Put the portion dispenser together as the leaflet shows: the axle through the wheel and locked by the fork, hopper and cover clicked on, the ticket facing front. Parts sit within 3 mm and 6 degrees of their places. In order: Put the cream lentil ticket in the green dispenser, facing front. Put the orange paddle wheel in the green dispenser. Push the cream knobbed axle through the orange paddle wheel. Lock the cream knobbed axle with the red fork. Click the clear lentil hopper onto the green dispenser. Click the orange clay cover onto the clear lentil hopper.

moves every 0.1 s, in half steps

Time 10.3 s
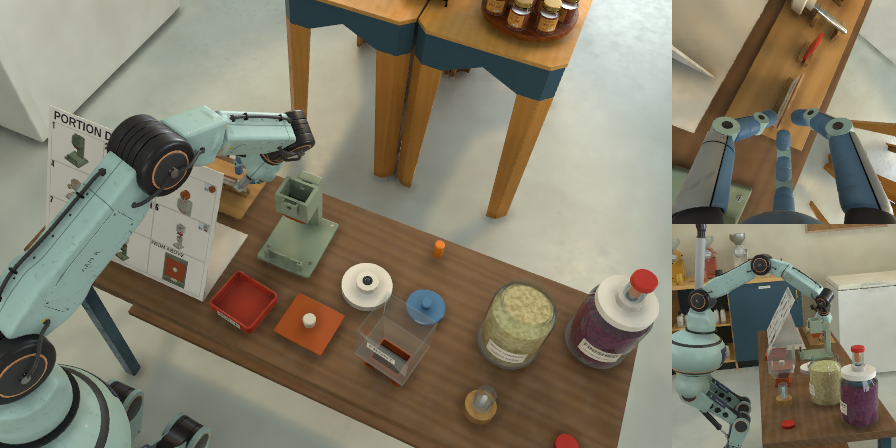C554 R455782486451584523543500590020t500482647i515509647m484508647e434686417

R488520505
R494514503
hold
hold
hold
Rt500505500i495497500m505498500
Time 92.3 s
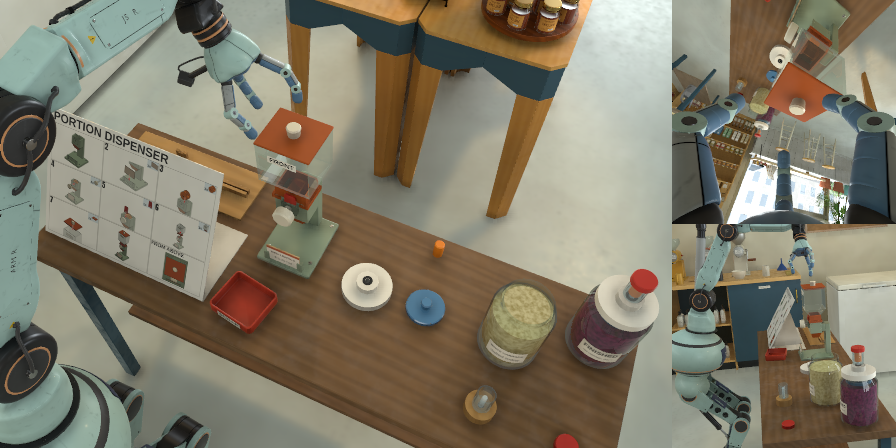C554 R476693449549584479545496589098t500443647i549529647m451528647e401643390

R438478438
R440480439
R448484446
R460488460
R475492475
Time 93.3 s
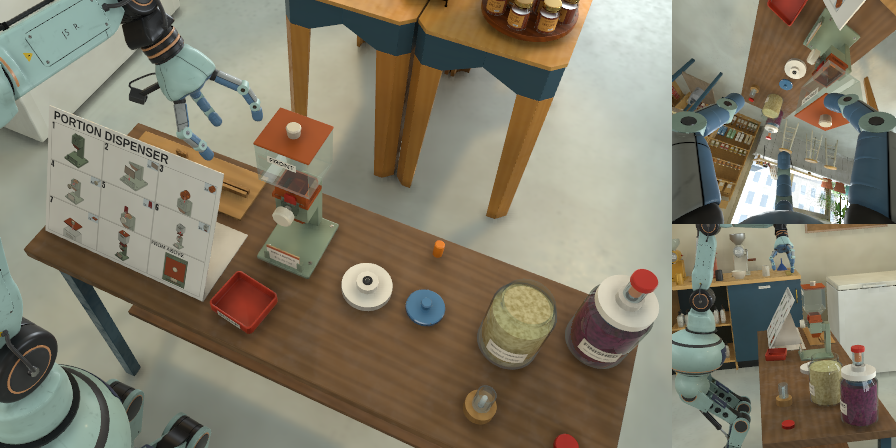C554 R461688434549585479545497589099t500442647i550529647m450529647e389635372

hold
hold
hold
hold
hold
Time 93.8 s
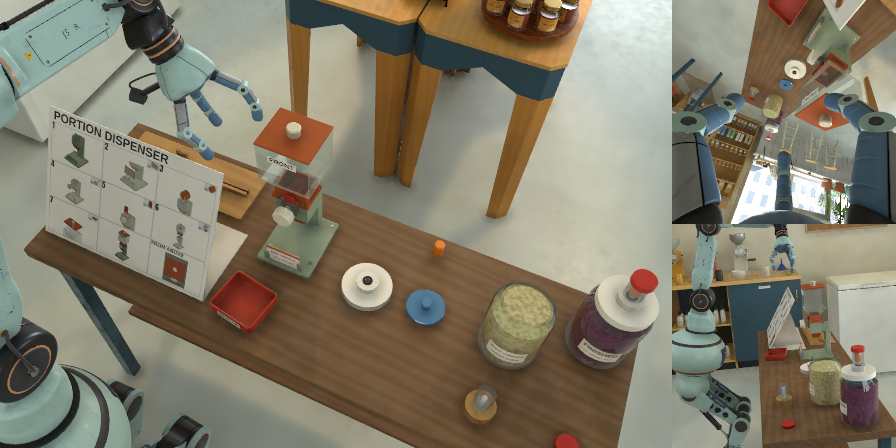C554 R461688434549585479545497589099t500442647i550529647m450529647e389635372

done
